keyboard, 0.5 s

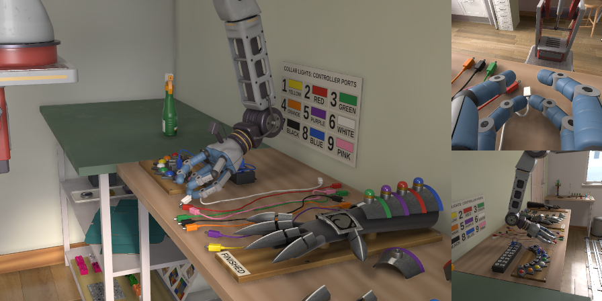R -73 412 1186, -67 50 -55, -64 1 77, 26, tips 18 -21 147, 18 21 146, -18 10 145, -18 -7 144. Base. Camera 451, 0 26 96, 100 -1 0

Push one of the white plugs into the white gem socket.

> a16 r46 w29 i7 e11 l12 middle -1 -3 -1 ring 1 2 0
